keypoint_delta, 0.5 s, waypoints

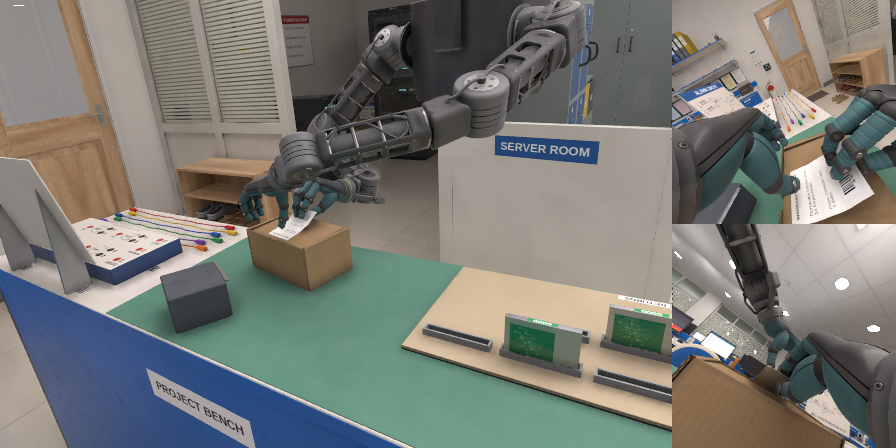R -114 343 961, -64 50 -59, -38 -87 -31, 0, tips 15 41 123, 23 52 125, 6 53 125, -10 43 55. L -183 330 930, -13 95 29, 80 27 -54, 51, tips 15 -14 125, 21 -79 126, 4 -80 126, -13 -80 121. Base. Camera 465, -4 36 93, 99 10 0

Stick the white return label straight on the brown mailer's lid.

R500500499t499507498i499496498m499496498r500500500 L499517502504501496496499500t500500500i500500500m500500500r500500500 B500500500
